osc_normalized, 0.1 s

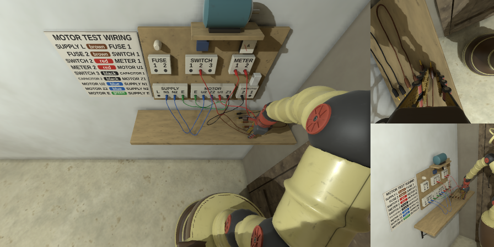R 481 -210 24, 23 -8 -97, -91 34 -24, 21. Base. Camera 46 187 743, 59 -2 -81, -4 -100 0

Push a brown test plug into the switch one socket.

[0.002, 0.001, -0.002, 0.000, 0.000, 0.000, 1.00, 0.000, 0.000, 0.000]
